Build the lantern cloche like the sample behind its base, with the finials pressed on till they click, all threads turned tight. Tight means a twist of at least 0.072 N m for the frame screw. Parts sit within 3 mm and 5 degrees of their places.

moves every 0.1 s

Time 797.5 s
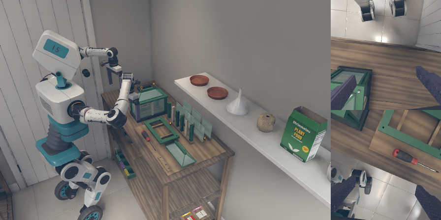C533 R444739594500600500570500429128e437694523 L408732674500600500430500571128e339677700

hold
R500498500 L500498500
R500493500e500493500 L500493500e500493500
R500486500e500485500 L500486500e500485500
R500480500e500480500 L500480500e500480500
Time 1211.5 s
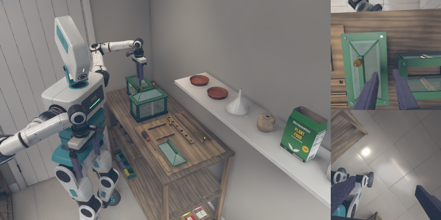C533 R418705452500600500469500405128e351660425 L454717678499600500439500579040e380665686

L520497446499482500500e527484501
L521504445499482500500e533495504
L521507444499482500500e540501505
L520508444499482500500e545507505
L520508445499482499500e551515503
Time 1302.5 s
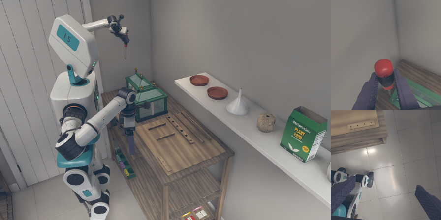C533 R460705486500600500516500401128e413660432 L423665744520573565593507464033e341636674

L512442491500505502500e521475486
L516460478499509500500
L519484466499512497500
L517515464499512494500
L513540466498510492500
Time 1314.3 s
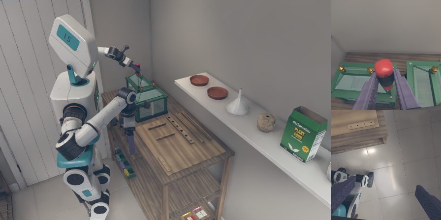C533 R460705486500600500516500401128e413661432 L448708697553570547566500425032e342669692

hold
hold
L500500500
L501501500
L501502501
L501504501
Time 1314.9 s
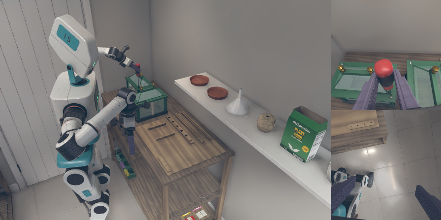C533 R460705486500600500516500401128e413661432 L448708697553571547566500425032e343669692

L500505501
L500505501
L500504501
L500505500
L500506501501500500500
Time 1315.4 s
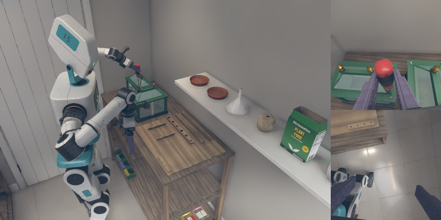C533 R460705486500600500516500401128e413661432 L448710697553570547566500425032e342668692

hold
L500506501
hold
hold
L500507500500503500500
L500508500500508500500
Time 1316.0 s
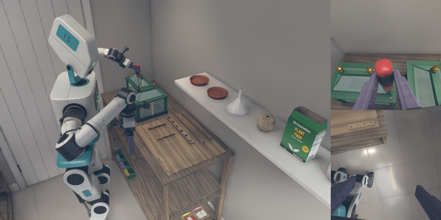C533 R460705486500600500516500401128e413661432 L448709697556569546564499423032e340668691

L500509500499513501500
L500509499499517502500
L500509499499522502500
L500508499499526501500
L499507499499528500500
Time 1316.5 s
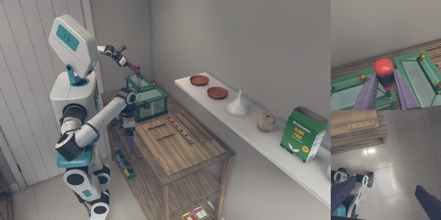C533 R460705486500600500516500401128e413661432 L448710697570569520529498404032e327664683

L500507500500529501500e493516500
L500507500500530501500e502525508
L500507499500531501500e511525513
L500507499501531501500e519522516
L500506498501531500500
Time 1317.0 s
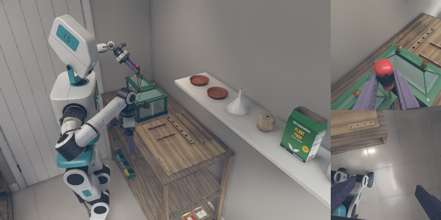C533 R460705486500600500516500401128e413661432 L448710696570568478474497404032e330675687

L500506498501530500500
L500506498501528500500
L500506499501523500500
L500506499501518500500
L500506499501511500500
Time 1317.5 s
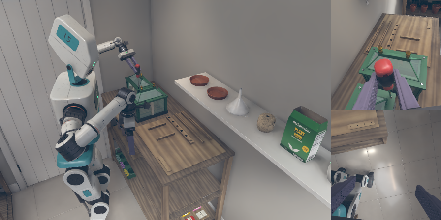C533 R460705486500600500516500401128e413661432 L448710696556567452437497422032e344680694

L500506500
L500506500501499500500
L500506501501496501500
L501506501501496501500
hold
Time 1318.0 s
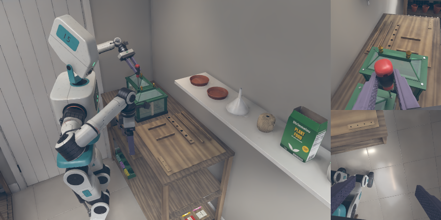C533 R460705486500600500516500401128e413661432 L448710696558567454439497420032e344680694

hold
L501503501
L501501501501499501500
L500498501501497501500
L500496501501497500500
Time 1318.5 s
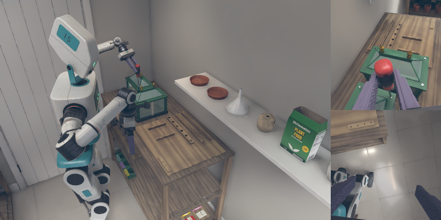C533 R460705486500600500516500401128e413661432 L448710696558568455442497419032e343680694

L500494501
L500494500
hold
hold
hold
